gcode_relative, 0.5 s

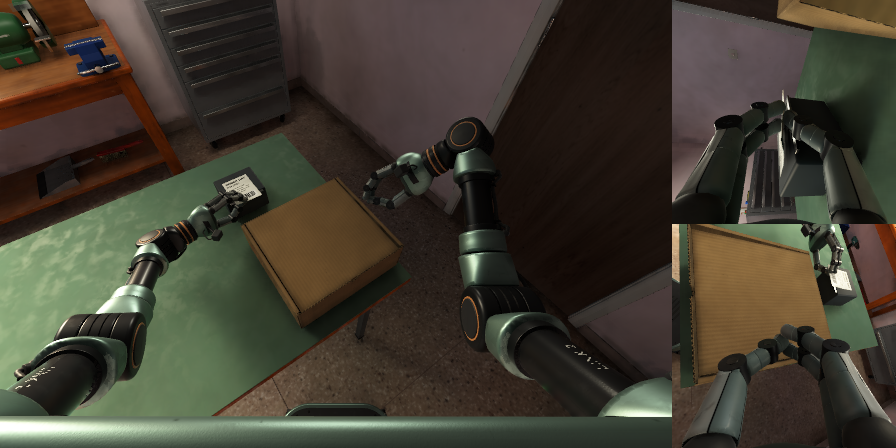R 582 -82 201, 0 72 -69, 81 40 42, 0, tips 0 -4 145, 12 5 146, -12 5 146. L 665 266 88, 72 -69 -11, -15 0 -99, 0, tips 0 7 145, 12 -6 146, -12 -7 146. Base. Head 0 54. Camera 127 1 732, 58 0 -81, 0 -100 0

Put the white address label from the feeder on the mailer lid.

T2 G91 G1 X3.9 Y2.4 Z16.4 A-6.1 B4.6 C0.3 S0.0
